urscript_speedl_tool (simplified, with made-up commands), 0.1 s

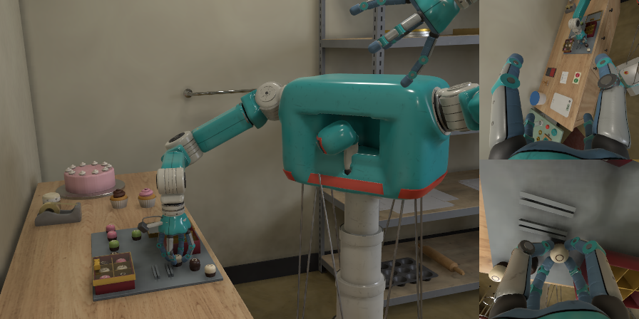R -189 570 1283, 0 100 1, 23 -1 97, 27, tips 0 -19 123, 20 0 123, 0 21 123, -20 0 123. L 236 22 878, -75 58 32, 39 -1 92, 126, tips 0 73 123, 73 0 123, 0 -73 123, -73 0 123. Base. Camera 601, -1 23 97, 100 3 0

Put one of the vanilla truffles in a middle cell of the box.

right: speedl(in_tool([0.000, 0.000, 0.000, 0.00, 0.00, 0.00]), a=5)
right: rq_move(234)
right: set_thumb([0.000, 0.000, 0.000])
right: set_index([-0.011, 0.000, -0.009])
right: set_middle([0.000, -0.012, -0.009])
right: set_ring([0.000, 0.000, 0.000])
left: speedl(in_tool([0.000, 0.000, 0.000, 0.00, 0.00, 0.00]), a=5)
left: rq_move(0)
left: set_thumb([0.000, 0.000, 0.000])
left: set_index([0.000, 0.000, 0.000])
left: set_middle([0.000, 0.000, 0.000])
left: set_ring([0.000, 0.000, 0.000])
set_base([0.000, 0.000, 0.00])
